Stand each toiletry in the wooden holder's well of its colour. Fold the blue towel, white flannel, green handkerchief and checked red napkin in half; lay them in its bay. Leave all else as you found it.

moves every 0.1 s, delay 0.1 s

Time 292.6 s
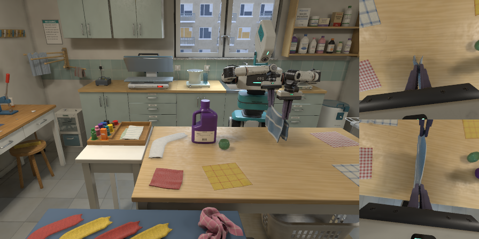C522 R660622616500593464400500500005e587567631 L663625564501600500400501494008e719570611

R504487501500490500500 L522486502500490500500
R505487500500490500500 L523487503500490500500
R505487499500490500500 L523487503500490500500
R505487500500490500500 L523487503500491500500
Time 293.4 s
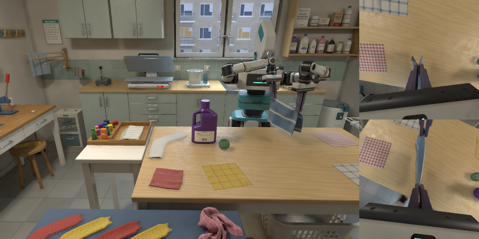C522 R664611616511593465404500471005e584563632 L683614566500600500406500465008e736564614

R503493499500495500500 L511493502500495500500
R501496499500497500500 L507496502501497499500
hold
R500500500 L501500500500500500497
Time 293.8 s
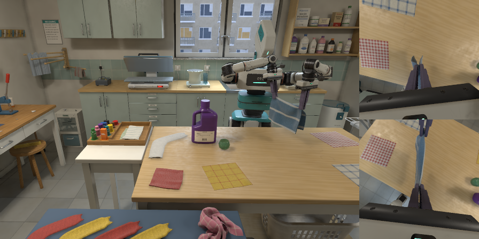C522 R666608616513593466406500465005e584563633 L687611567501600501409501459008e740563616

hold
hold
hold
hold
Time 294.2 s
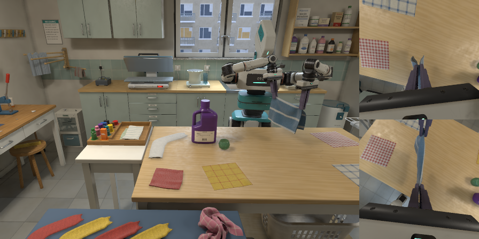C522 R666608616513593466406500465005e584563633 L687611567501600501409501459007e740563616

hold
hold
hold
hold
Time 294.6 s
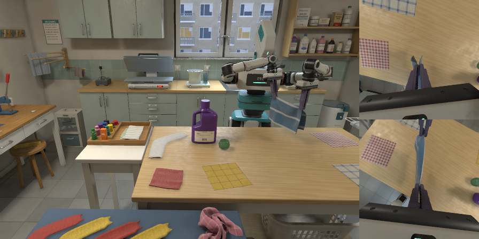C522 R666608616513593466406500465005e584563633 L687611567501600501409501459007e740563616

hold
hold
hold
hold
